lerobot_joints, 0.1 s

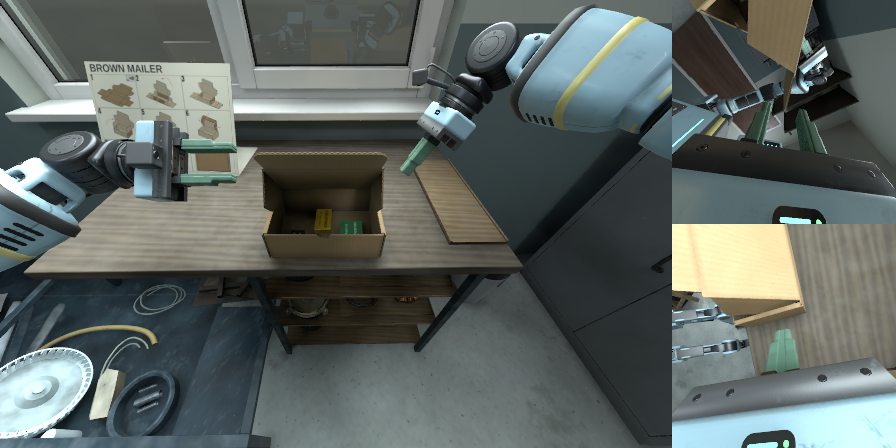R joints 143 26 -106 55 138 -85 -60, 649 -148 904, -14 50 -85, 99 -1 -16, 0. L joints 104 58 -60 96 162 -57 61, 549 167 972, 0 -100 0, 73 0 68, 36. Torso joints 246. Base. Head 0 45. Camera 243 0 1148, 71 0 -71, 0 -100 0
{"right_j1.pos": 143.1, "right_j2.pos": 25.8, "right_j3.pos": -105.5, "right_j4.pos": 55.4, "right_j5.pos": 137.5, "right_j6.pos": -84.8, "right_j7.pos": -60.1, "right_grip.pos": 0, "left_j1.pos": 103.7, "left_j2.pos": 57.5, "left_j3.pos": -60.1, "left_j4.pos": 95.8, "left_j5.pos": 161.5, "left_j6.pos": -56.6, "left_j7.pos": 60.5, "left_grip.pos": 33, "t1.pos": 245.9, "forward.pos": 0.0, "left.pos": 0.0, "turn_left.pos": 0.0, "pan.pos": 0.0, "tilt.pos": 45.0}

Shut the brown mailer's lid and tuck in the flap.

{"right_j1.pos": 143.2, "right_j2.pos": 25.8, "right_j3.pos": -105.5, "right_j4.pos": 55.5, "right_j5.pos": 137.5, "right_j6.pos": -84.8, "right_j7.pos": -60.0, "right_grip.pos": 0, "left_j1.pos": 101.8, "left_j2.pos": 53.0, "left_j3.pos": -56.2, "left_j4.pos": 96.4, "left_j5.pos": 156.0, "left_j6.pos": -54.4, "left_j7.pos": 66.1, "left_grip.pos": 27, "t1.pos": 245.5, "forward.pos": 0.0, "left.pos": 0.0, "turn_left.pos": 0.0, "pan.pos": -0.1, "tilt.pos": 45.0}
